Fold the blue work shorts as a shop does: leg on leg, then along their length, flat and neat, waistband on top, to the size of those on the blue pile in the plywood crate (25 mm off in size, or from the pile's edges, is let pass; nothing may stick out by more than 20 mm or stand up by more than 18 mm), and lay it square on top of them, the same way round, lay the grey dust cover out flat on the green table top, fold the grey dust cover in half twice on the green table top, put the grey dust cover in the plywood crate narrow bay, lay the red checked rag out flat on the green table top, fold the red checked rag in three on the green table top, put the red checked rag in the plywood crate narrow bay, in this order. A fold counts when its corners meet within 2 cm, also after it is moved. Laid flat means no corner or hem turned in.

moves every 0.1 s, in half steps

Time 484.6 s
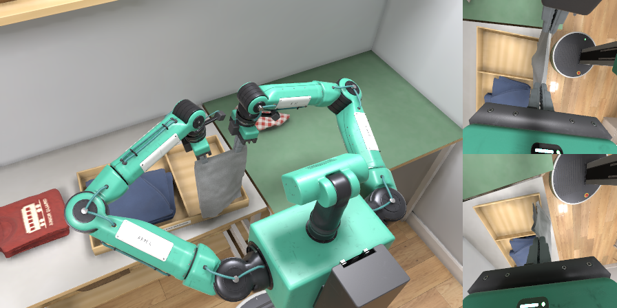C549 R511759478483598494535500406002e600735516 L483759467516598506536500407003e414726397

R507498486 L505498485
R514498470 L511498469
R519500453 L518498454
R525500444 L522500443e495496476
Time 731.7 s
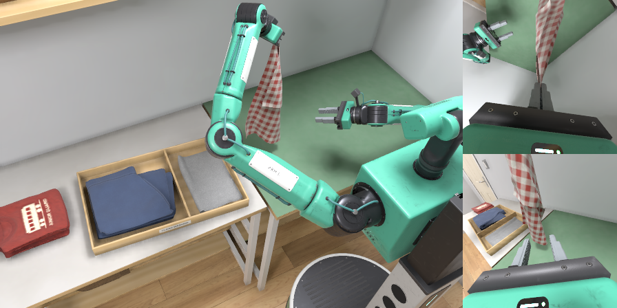C549 R590781540414537535538500593041e717795553 L543706552545574550426500567002e499716450

hold
hold
hold
hold
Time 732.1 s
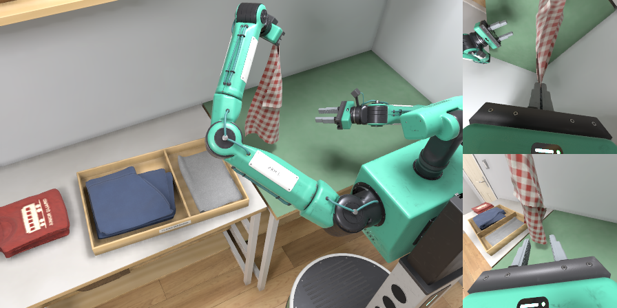C549 R590781540414537535538500593041e717795553 L543706552545574550426500567002e499716450

hold
hold
hold
hold
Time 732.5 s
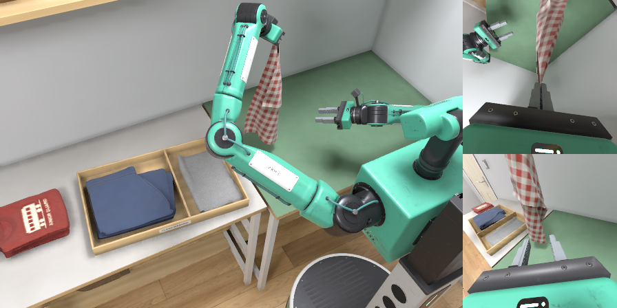C549 R590781540414537535538500593041e717795553 L543706552545574550426500567002e499716450

hold
hold
hold
hold
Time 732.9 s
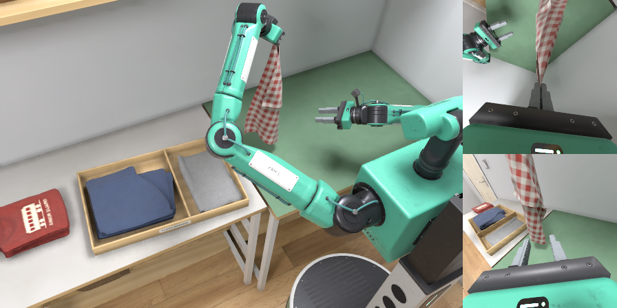C549 R590781540414537535538500593041e717795553 L543706552545574550426500567002e499716450

hold
hold
hold
hold
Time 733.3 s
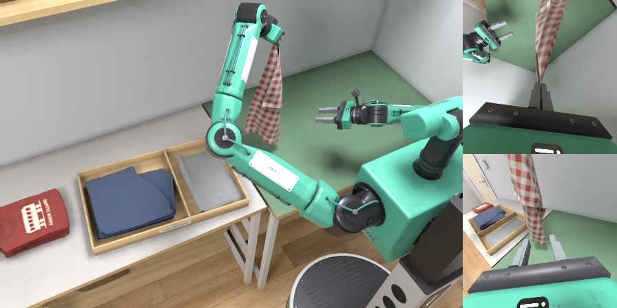C549 R590781540414537535538500593041e717795553 L543706552545574550426500567002e499716450

hold
hold
hold
hold
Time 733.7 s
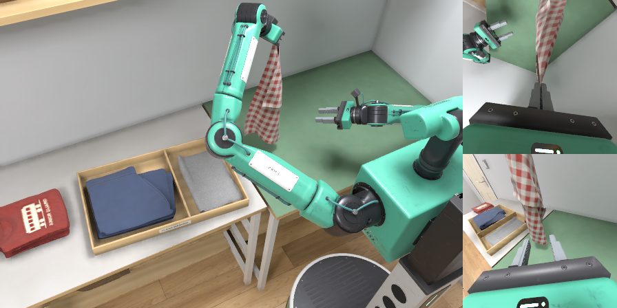C549 R590781540414537535538500593041e717795553 L543706552545574550426500567002e499716450

hold
hold
hold
hold
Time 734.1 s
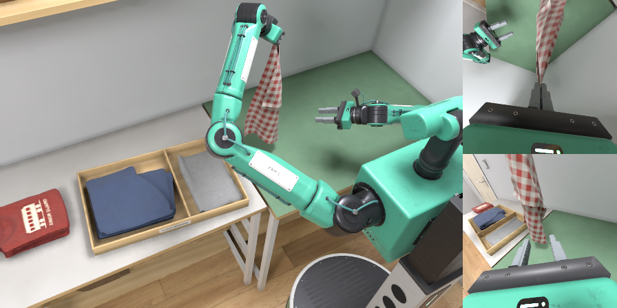C549 R590781540414537535538500593041e717795553 L543706552545574550426500567002e499716450

hold
L504498498497498503500
L506500500492498508500
L510502502486500514500
